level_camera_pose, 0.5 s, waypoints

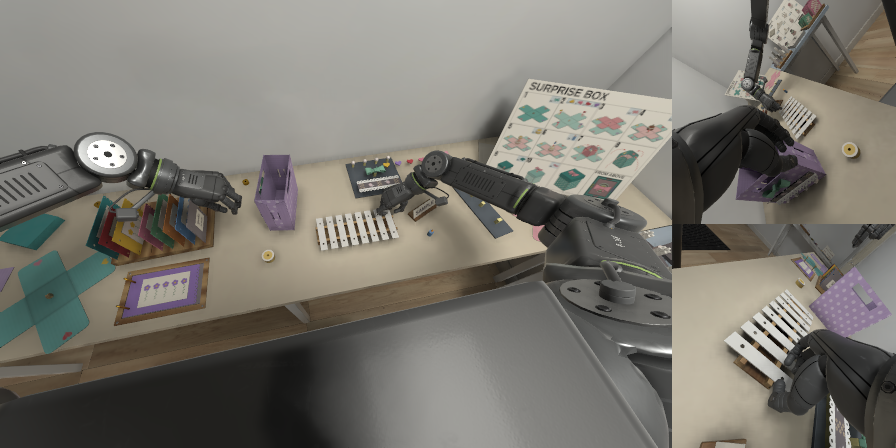R 169 595 379, 0 100 0, -98 0 -19, 12, tips 14 22 90, 14 58 91, 5 36 62, -8 34 56, -18 33 50. L -240 417 278, 12 98 13, -99 13 -5, 11, tips 12 -27 105, 20 -51 106, 5 -51 105, -8 -34 55, -18 -33 50. Base. Head -12 60. Camera 1421, 0 87 50, 100 0 0
R542649345500600500402500481012t500500500i500500500m500500500r500500500l500500500 L440604320512598513401513495011t500500500i500500500m500500500r500500500l500500500 B500500500 E500500

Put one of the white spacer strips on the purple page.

R542653344500600500402500481012i499500500m500500499l501500500 Lr500500499l500500499
